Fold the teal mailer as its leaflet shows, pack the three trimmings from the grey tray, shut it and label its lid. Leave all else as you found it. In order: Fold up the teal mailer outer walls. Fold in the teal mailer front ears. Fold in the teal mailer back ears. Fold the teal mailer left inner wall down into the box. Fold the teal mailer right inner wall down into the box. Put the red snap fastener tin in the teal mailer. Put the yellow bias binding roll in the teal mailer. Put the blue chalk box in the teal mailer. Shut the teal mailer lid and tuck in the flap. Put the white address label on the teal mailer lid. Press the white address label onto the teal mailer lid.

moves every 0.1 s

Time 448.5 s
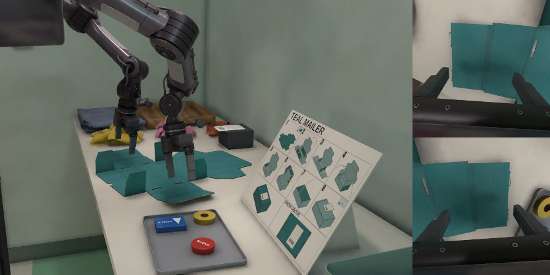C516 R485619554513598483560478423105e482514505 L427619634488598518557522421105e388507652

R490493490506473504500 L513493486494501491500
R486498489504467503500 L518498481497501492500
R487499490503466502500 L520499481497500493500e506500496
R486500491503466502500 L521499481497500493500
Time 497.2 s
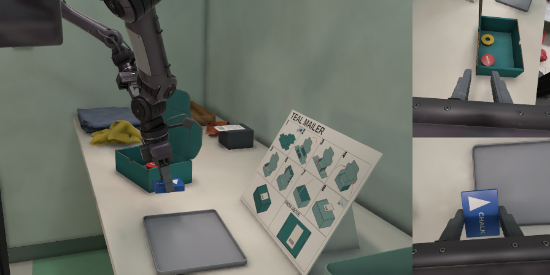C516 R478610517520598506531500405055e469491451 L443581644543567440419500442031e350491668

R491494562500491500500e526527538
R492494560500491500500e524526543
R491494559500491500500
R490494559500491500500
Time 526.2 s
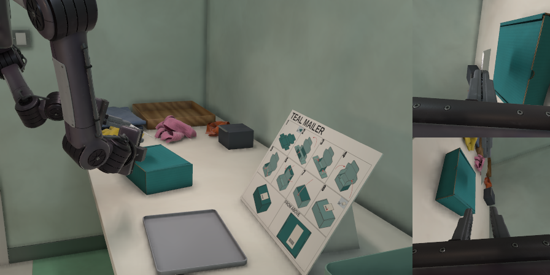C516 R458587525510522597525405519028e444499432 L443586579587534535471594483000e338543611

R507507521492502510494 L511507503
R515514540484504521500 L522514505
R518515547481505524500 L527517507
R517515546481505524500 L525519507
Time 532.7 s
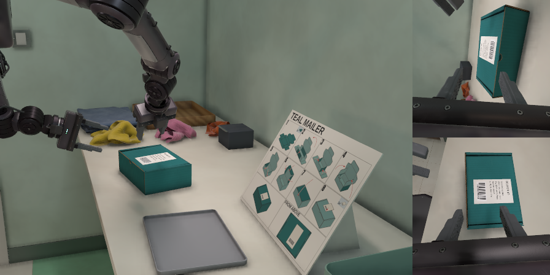C516 R461589563478578558585486550060e462495459 L424597575588534534470594483059e324546607

R499499499 L498499499
hold
R498499499
hold
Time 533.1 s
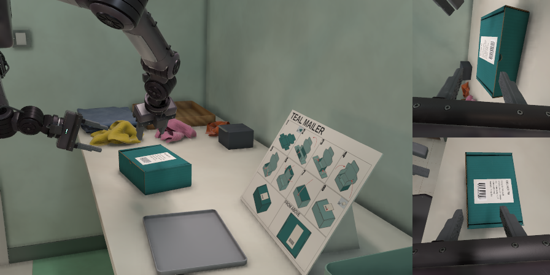C516 R460589563478578559585486550060e462495459 L424597574588534534470594483059e324546607

hold
hold
R499499500
hold
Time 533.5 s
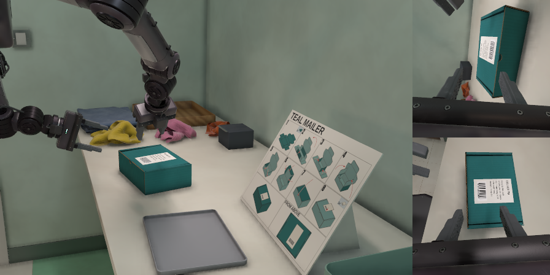C516 R461589563478578559585486550060e462495459 L424597575588534534470594483059e324546607

hold
hold
hold
hold
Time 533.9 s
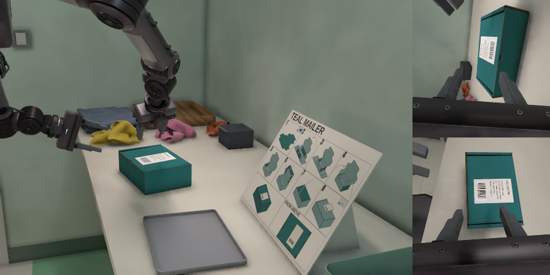C516 R461589563478578559585486550060e462495459 L424597574588534534470594483059e324546607

done
